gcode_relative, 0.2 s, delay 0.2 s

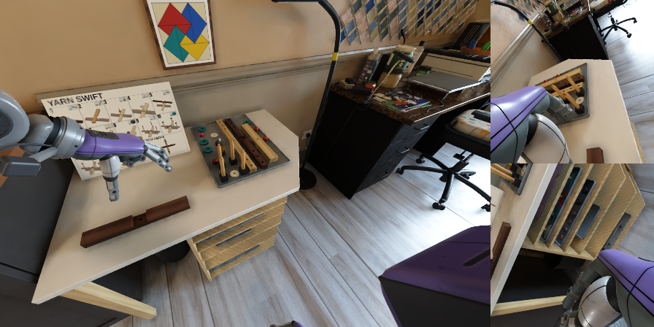R 172 -52 16, 23 96 -14, 70 -27 -66, 4, tips 15 37 124, 21 56 126, 4 57 126, -12 57 122. L 506 106 222, 0 0 -100, -49 87 0, 96, tips 15 12 123, 24 -105 124, 6 -106 125, -10 -40 66. Base. Head -19 44. Camera 190 -27 514, 68 -24 -69, -33 -94 0

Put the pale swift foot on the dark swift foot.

M100 (base) 52.4 -30.2 -5.1
